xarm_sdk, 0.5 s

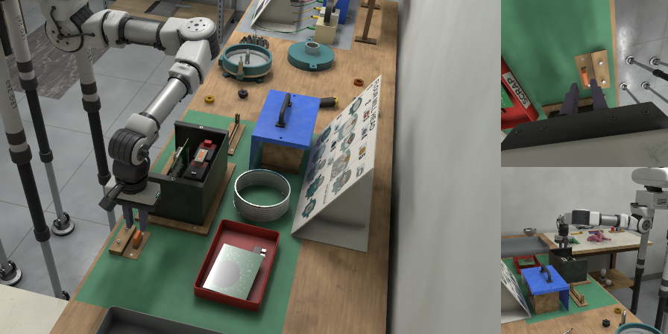R 635 -297 74, 1 0 -100, -97 -23 0, 23. Base. Camera 1191 -964 967, -30 71 -64, 90 44 7
arm.set_servo_cartesian([634.7, -297.0, 74.3, -179.7, -0.2, -77.0])
arm.set_gripper_position(175)
base.move(0.0, 0.0, 0.0)

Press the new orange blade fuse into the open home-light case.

arm.set_servo_cartesian([633.8, -298.1, 50.8, -179.7, -0.3, -77.0])
base.move(-0.1, 0.0, 0.0)
